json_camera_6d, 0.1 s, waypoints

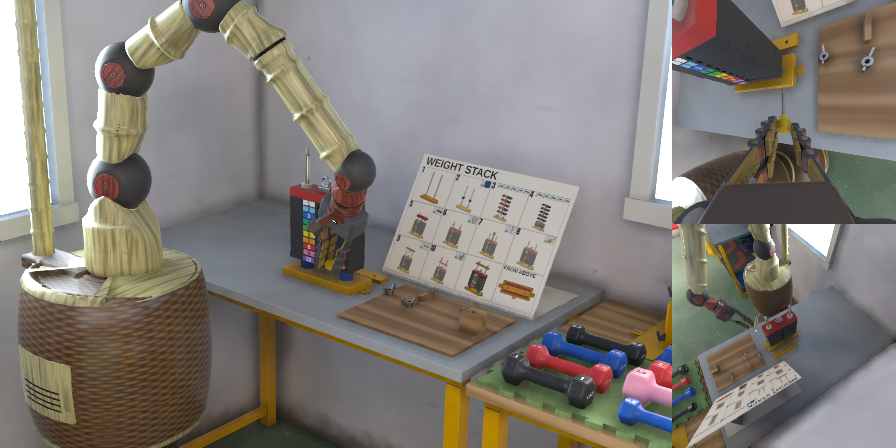R -11 79 2131, -17 65 74, 70 61 -37, 22. Base. Camera 1562, 1 -95 -30
{"arm": {"position": [-0.011, 0.079, 2.131], "rotation": [0.690, -0.461, 0.558, 0.703, 0.609, -0.367], "gripper": 0.022}, "base": [0.000, 0.000, 0.000]}

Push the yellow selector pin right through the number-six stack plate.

{"arm": {"position": [-0.098, 0.062, 2.193], "rotation": [0.795, -0.582, 0.168, 0.604, 0.736, -0.306], "gripper": 0.000}, "base": [0.000, 0.000, 0.000]}
